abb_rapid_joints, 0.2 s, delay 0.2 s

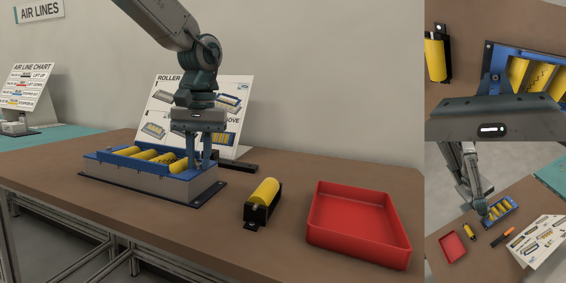R joints -16 13 -38 114 9 56 141, 455 -129 68, 0 0 -100, -20 98 0, 23. Torso joints 392. Base. Camera -3 -352 239, 90 38 -24, 39 -92 2
MoveAbsJ [-16.0,12.9,-38.5,114.2,9.4,56.2,141.3], vmax, fine, tool0;
g_MoveTo 22.7;
Set_torso [391.9];
Set_base [0.0,0.0,0.0];

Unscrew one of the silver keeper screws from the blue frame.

MoveAbsJ [-11.8,12.1,-33.3,114.3,7.6,55.9,111.6], vmax, fine, tool0;
g_MoveTo 0.0;
